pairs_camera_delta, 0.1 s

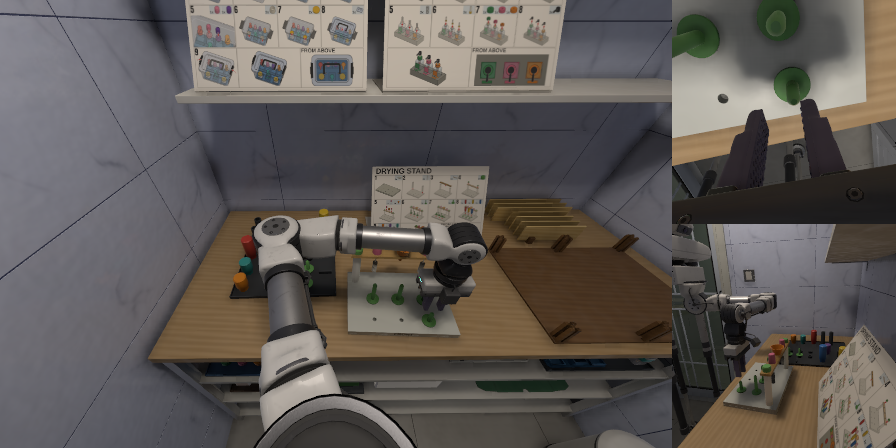R 250 208 592, 1 76 65, 100 0 -1, 26. Base. Camera 641, 0 -76 -65

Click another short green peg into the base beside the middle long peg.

position x=-35 y=-30 z=-11 rotation rx=+0.0 ry=-3.4 rz=-2.9
